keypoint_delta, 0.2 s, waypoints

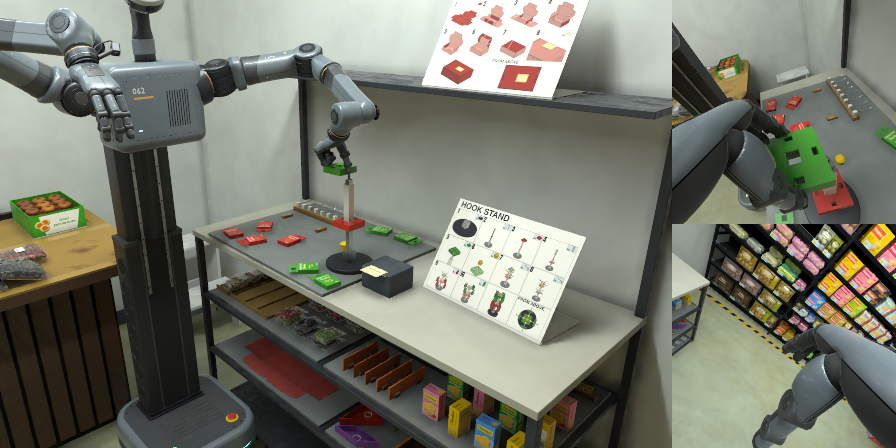R -464 216 1148, 0 100 0, 67 0 -74, 96, tips 17 -13 122, 29 106 123, 6 107 125, -18 107 121. L -2 442 1683, 24 94 24, 78 -4 -63, 48, tips 16 -3 124, 27 -90 128, 6 -45 63, -14 -43 56. Base. Camera 806, 0 35 94, 100 1 0

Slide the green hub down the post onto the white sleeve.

R500500500 L524503527489501509512500491t505473499i499515500m500501500r500500500
